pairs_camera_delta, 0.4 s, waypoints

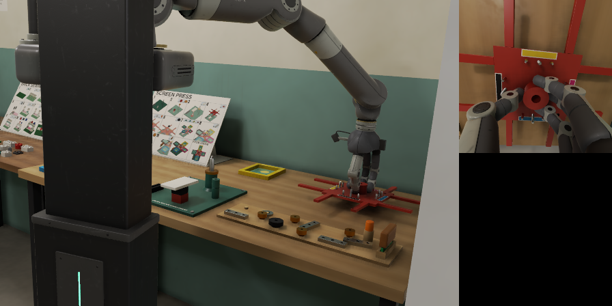R 406 98 1422, -5 97 23, 57 -17 81, 41, tips 0 -33 175, 30 4 177, 0 32 178, -30 8 177. Base. Camera 1267, 5 -97 -22

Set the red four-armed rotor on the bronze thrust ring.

position x=-128 y=-57 z=+9 rotation rx=-1.2 ry=+23.9 rz=+5.0 grip=-15 thumb thumb_x=+0 thumb_y=+30 thumb_z=-12 index index_x=+0 index_y=-13 index_z=-7 middle middle_x=+0 middle_y=-22 middle_z=-7 ring ring_x=+0 ring_y=-15 ring_z=-7 | base forward=+0 left=+0 turn_left=+0.0
